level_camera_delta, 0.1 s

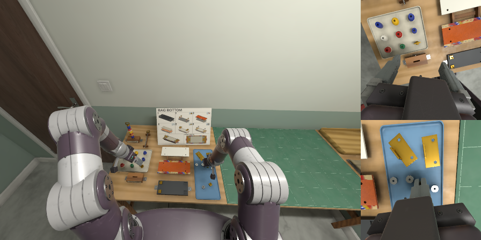R 189 847 444, -3 94 33, 99 -1 11, 3. L -273 695 395, 11 97 23, 90 -1 -43, 94. Base. Camera 886, 0 69 72, 100 0 0

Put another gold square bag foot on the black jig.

R487472491500497500497 L500500500 B500500500
